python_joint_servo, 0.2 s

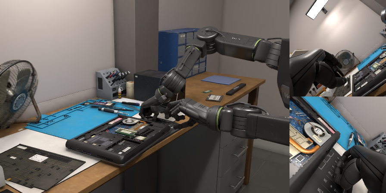R joints 106 52 -128 107 49 -68 107, 551 -311 2, 3 -2 -100, 79 -62 3, 0, tips 14 33 90, 16 47 92, 6 37 54, -8 36 48, -18 35 43. L joints 81 57 -97 123 -23 -28 104, 539 61 146, 59 -49 -64, -49 42 -77, 23, tips 13 -22 105, 20 -57 106, 5 -57 105, -8 -34 55, -18 -33 50. Torso joints 564. Camera 730 846 450, -14 -95 -28, -99 14 0
right.servo_j([1.843, 0.914, -2.238, 1.862, 0.862, -1.190, 1.871])
right.gripper.move(0.000)
right.move_thumb(0.014, 0.033, 0.090)
right.move_index(0.016, 0.047, 0.092)
right.move_middle(0.006, 0.037, 0.054)
right.move_ring(-0.008, 0.036, 0.048)
right.move_little(-0.018, 0.035, 0.043)
left.servo_j([1.418, 0.994, -1.690, 2.152, -0.404, -0.490, 1.814])
left.gripper.move(0.023)
left.move_thumb(0.013, -0.022, 0.105)
left.move_index(0.020, -0.057, 0.106)
left.move_middle(0.005, -0.057, 0.105)
left.move_ring(-0.008, -0.034, 0.055)
left.move_little(-0.018, -0.033, 0.050)
torso.move(0.564)

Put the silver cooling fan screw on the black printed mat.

right.servo_j([1.842, 0.914, -2.238, 1.862, 0.861, -1.190, 1.872])
right.gripper.move(0.002)
right.move_thumb(0.014, 0.028, 0.090)
right.move_index(0.015, 0.051, 0.092)
right.move_middle(0.006, 0.037, 0.055)
right.move_little(-0.018, 0.035, 0.044)
left.move_middle(0.005, -0.056, 0.105)
left.move_ring(-0.008, -0.035, 0.055)
